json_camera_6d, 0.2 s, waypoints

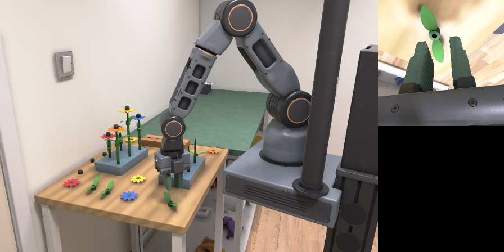R -50 176 978, -1 95 31, 90 -13 42, 23. Base. Camera 544, 1 -95 -31
{"arm": {"position": [-0.050, 0.176, 0.978], "rotation": [-0.437, -0.283, 0.854, 0.899, -0.132, 0.417], "gripper": 0.023}, "base": [0.000, 0.000, 0.000]}

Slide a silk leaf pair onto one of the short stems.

{"arm": {"position": [-0.055, 0.188, 0.970], "rotation": [-0.447, -0.285, 0.848, 0.895, -0.132, 0.427], "gripper": 0.023}, "base": [0.000, 0.000, -0.001]}
